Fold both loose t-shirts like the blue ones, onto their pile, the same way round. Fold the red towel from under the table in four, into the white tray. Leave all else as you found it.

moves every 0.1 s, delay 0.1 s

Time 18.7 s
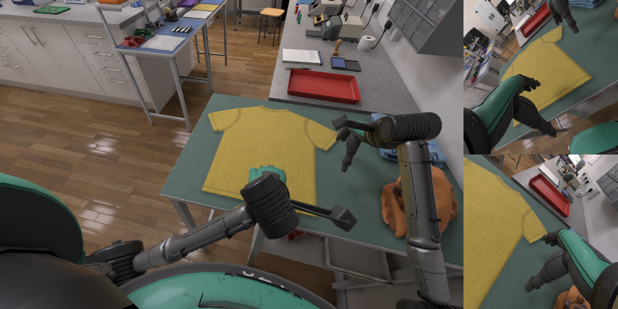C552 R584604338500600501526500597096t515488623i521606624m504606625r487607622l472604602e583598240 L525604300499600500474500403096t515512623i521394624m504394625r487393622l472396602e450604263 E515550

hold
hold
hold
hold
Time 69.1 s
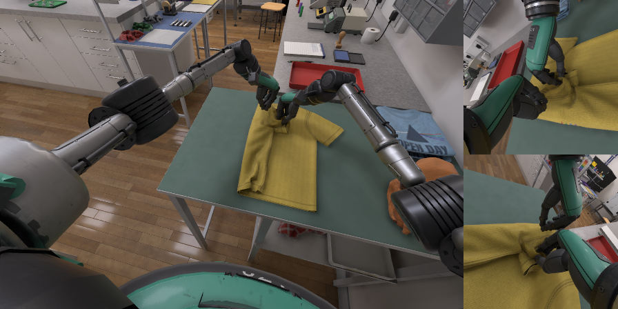C552 R549611376492600495448500586000t517544622i521560626m504557625r487556621l472557609e583569276 L532607390500600500403500476000t515459623i522449626m504450625r488449622l472447609e465551317 E515550

R505499497t498475502i500513500m500515501
R505498496t499485501i500509500r500509500l501508500 L501500500
R508493493t500496500i500502500m500504500r500505500l500506500 L502503499
R511487490t500501500l500504500 L504506498
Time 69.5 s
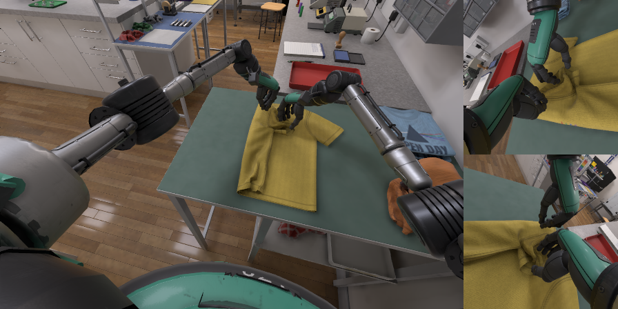C552 R551610374492600495448500586035t515521624i521571625m504571625r487569622l473570609e584569275 L532607390500600500403500476000t515459623i522449626m504450625r488449622l472447609e465551316 E515550

R513485489 L504508497t501497499
R513485489t500501500 L504508497t501496500i499503499
R511489490 L502508498
R509492492 L501507500
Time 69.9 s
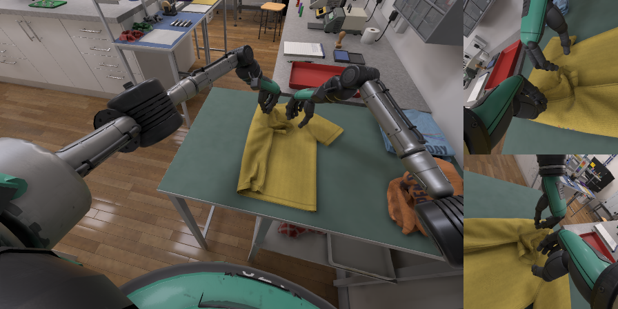C552 R557604370492600496448500586032t515523624i521570625m504570625r487571622l472573609e590570271 L534610389500600500403500476000t515458624i521449626m504450625r488449622l472447609e467552316 E515550

R507494492 L500506500
R507494492 L500506500t500497499i500503499
R508494492 L500506500t500498499
R508494493 L500505500
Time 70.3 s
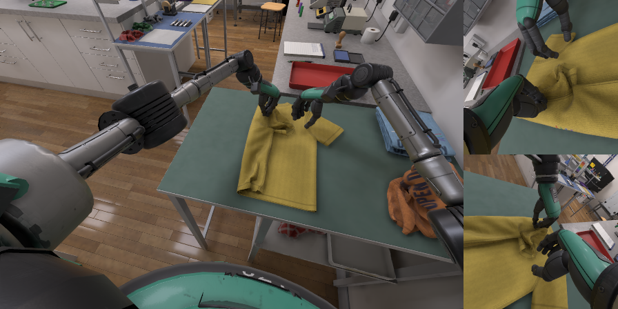C552 R560602366492600496448500586032t515523624i521570625m504570625r487571622l472573609e594571268 L534613389500600500403500476000t515458624i521448626m504450625r488449622l472447609e468553315 E515550

R504497496 L500503500t502486494i499509496m500506498r500504500l500504500
R501499498 Lt503475488i498515493m500509496
Lt504471485i498517492m500510496
hold
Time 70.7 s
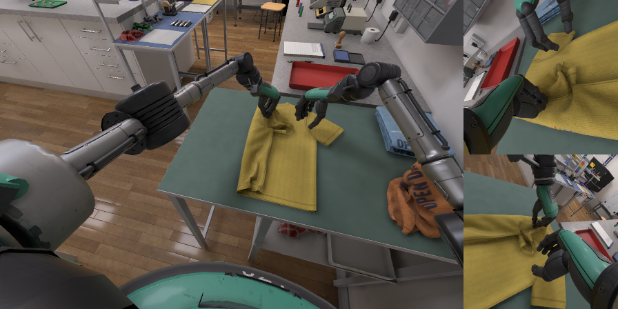C552 R562600364492600495448500586032t515523624i521570625m504570625r487571622l472573609e595571267 L534615390500600500403500475000t514455623i523450625m503453624r488452622l472451609e470553315 E515550

hold
L496500500
L493500501t506476487
L491500502
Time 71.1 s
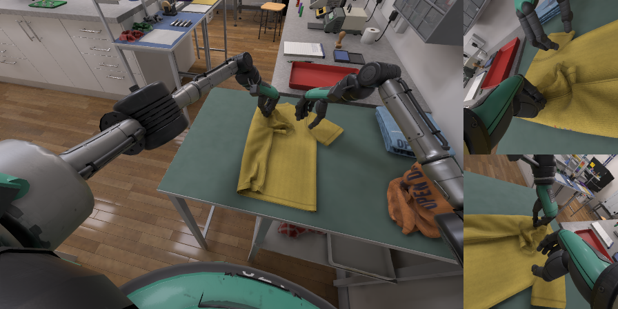C552 R562600364492600495448500586032t515523624i521570625m504570625r487571622l472573609e595571267 L533615390500600500403500476000t513453622i519448626m502453625r488453622l472451609e469553315 E515550

L492500501
L492500501
L492500501
L492500501
